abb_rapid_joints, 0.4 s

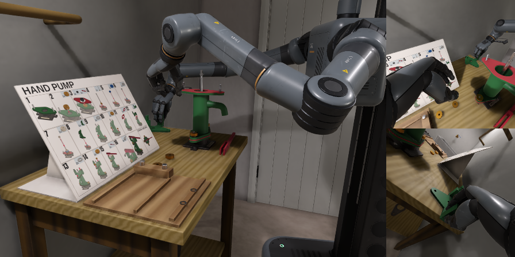R joints 57 44 -46 52 112 -63 -76, 709 -225 25, 16 16 -97, 25 95 20, 11, tips 17 33 122, 25 60 124, 6 60 125, -13 40 61. L joints 32 57 -12 112 85 -74 28, 575 177 211, -20 -45 -87, -92 39 0, 30, tips 16 -23 124, 26 -70 125, 6 -70 125, -13 -40 66. Torso joints 550. Base. Camera 397 1016 326, 13 -96 -26, -99 -14 1
T_ROB_R: MoveAbsJ [57.1,44.4,-46.2,52.4,111.8,-62.6,-75.9], vmax, fine, tool0;
T_ROB_R: g_MoveTo 10.9;
T_ROB_R: Set_thumb [16.6,32.8,122.5];
T_ROB_R: Set_index [24.7,60.1,124.1];
T_ROB_R: Set_middle [5.6,60.2,124.7];
T_ROB_R: Set_ring [-13.2,40.2,60.8];
T_ROB_L: MoveAbsJ [31.8,56.9,-12.2,111.9,84.6,-74.2,27.5], vmax, fine, tool0;
T_ROB_L: g_MoveTo 30.1;
T_ROB_L: Set_thumb [16.4,-23.5,123.9];
T_ROB_L: Set_index [25.6,-70.2,125.3];
T_ROB_L: Set_middle [5.6,-70.0,124.7];
T_ROB_L: Set_ring [-13.1,-40.3,66.3];
Set_torso [549.8];
Set_base [0.0,0.0,0.0];

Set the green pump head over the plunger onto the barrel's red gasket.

T_ROB_R: MoveAbsJ [57.5,46.3,-46.6,55.1,112.3,-62.6,-73.8], vmax, fine, tool0;
T_ROB_R: g_MoveTo 0.0;
T_ROB_R: Set_thumb [22.9,71.2,101.9];
T_ROB_R: Set_index [22.7,39.3,115.0];
T_ROB_R: Set_middle [5.6,38.0,112.8];
T_ROB_R: Set_ring [-13.2,40.7,58.2];
T_ROB_L: MoveAbsJ [31.6,56.9,-12.1,112.1,84.6,-74.1,27.5], vmax, fine, tool0;
T_ROB_L: g_MoveTo 30.6;
T_ROB_L: Set_thumb [16.5,-22.8,123.9];
T_ROB_L: Set_index [26.1,-70.0,125.3];
T_ROB_L: Set_middle [5.6,-70.9,124.7];
T_ROB_L: Set_ring [-13.3,-40.2,65.6];
